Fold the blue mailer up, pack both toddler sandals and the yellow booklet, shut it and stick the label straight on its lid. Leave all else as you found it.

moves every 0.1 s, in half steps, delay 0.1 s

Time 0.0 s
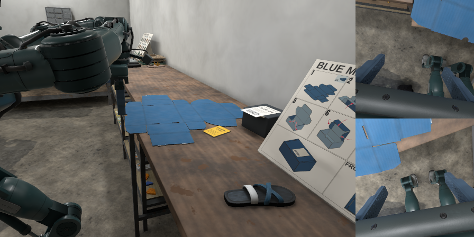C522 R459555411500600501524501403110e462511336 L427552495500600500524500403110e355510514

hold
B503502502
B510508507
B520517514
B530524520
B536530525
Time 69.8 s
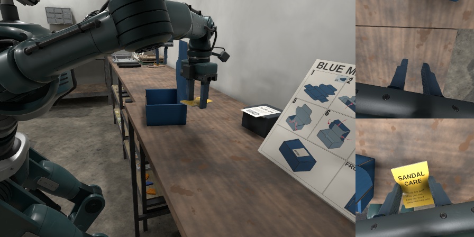C522 R510552408501600501558500418050e483495337 L482540534501600500401501485027e407497533

R397484463e471492443
R411490519
R444498578
R471504619
R486508636e529478634
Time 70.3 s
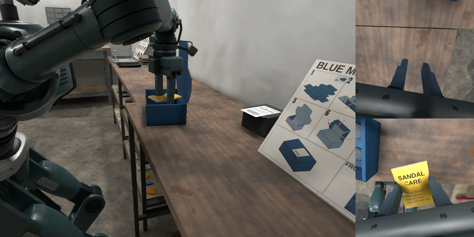C522 R491549418500600500558500418050e483491343 L482540534501600500401501485027e407497533

R488508640500500500500e517484638
R489506639e507496638
R489508639e498506637
R491516637e487514635
R491528632e481528630
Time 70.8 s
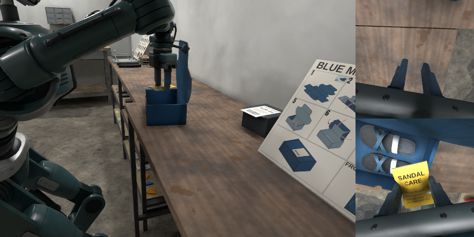C522 R488551451500600500558500418050e485490373 L482540534501600500401501485027e407497533

R496566594e488544594
R501604547e502554550
R505602513
R506572502501500498519
R503536499
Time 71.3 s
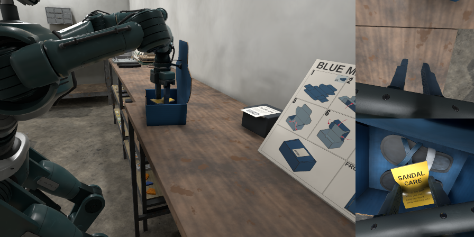C522 R487573468500600500558500418055e483502394 L482540534501600500401501485027e407497533

R500514500
hold
hold
hold
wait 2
R502448501 L526484467491502499500
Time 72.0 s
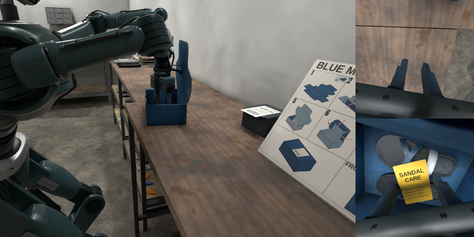C522 R487574468500600500558500418069e484503395 L482540534501600500401501485027e407497533

R502398497500500500460e489450488 L551468433483502496500
R506380480e489438470 L561460416479500495500
R511392459503494499500e498446447 L560460417476500496500
R522422430516472494500e515460394 L552466432481500496500
R530450404529450486500 L542474446488500496500
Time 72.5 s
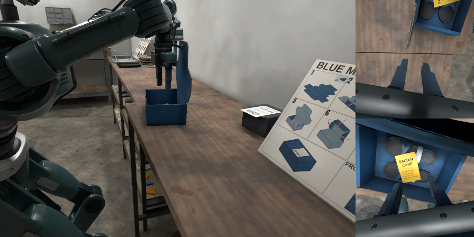C522 R490548460502600506565503424040e484490381 L497531515505598482401502486027e422495522

R530468397536438483500 L523484467
R528472403539434483500
R525474411540432481500 L501500503
R525474411540432481500e474560344
R536476409540434481500e462562365
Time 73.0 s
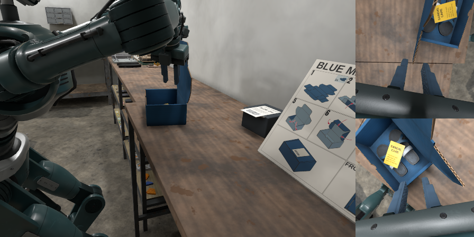C522 R497540436505591540595507471029e486497344 L500529511506598480401503486027e424495519

R550478418537438482500
R563492461526454487500
R569506506515472493500
R544510521505488496500
hold
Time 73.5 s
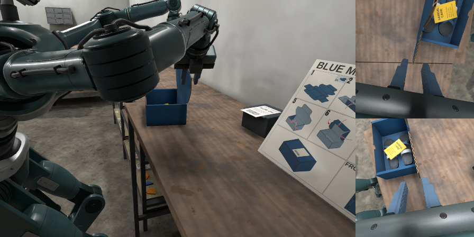C522 R512538425493579562599498514029e482511326 L500529511506598480401503486027e424495520

hold
hold
R503516514 L499520494
R502530528499498502487 L499540487499500502489
R501540534 L500552486e496516512
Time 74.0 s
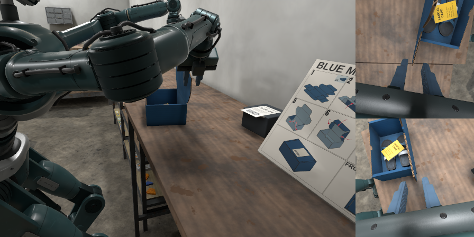C522 R512541428493579561599498514029e484511328 L500533510505598480401502486023e424497521

R499540533500500500471 L501550488500502500477e496516512
R498526520 L500530493e497510508
L499512497e501504503
hold
hold
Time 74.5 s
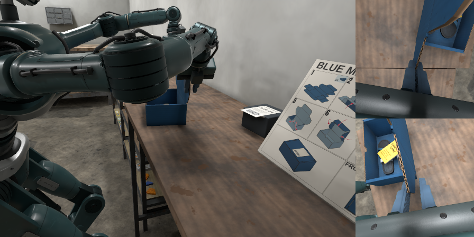C522 R512547433493579561599498514010e485513331 L500539508505598480401503487002e423498522

hold
R500500500
hold
R498500499500502500500 L500506500500498500500
R491500499500512500500 L491506499500488500500
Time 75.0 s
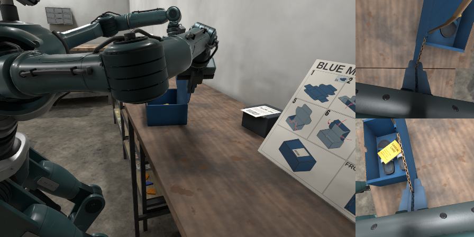C522 R512547433494579561599497514002e485513331 L500539508505598480401502486002e423498522

R483500500500524500500 L482506497498474499500
R474502502499544502500e484474477 L475506495497456501500
R472502502501562503500 L472506491497440501500
R469504506501568503500 L471506485497432501500e456482525
R472504510499570502500 L474504482497430501500e460478519
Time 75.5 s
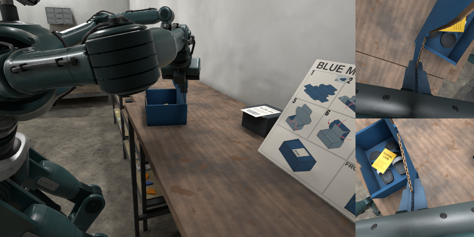C522 R506547433521577560595497470002e482507326 L494539506514598483416503445002e413496530

R474502513498570503500e517470546 L476504479497430501500e466480513
R475502519498572503500 L478504475497426501500e474478506
R474504523499578502500 L479504471497422501500e478474500
R477502530499584502500 L484504467497418501500e490470490
R481502535499586502500 L489504463497416501500e501466481
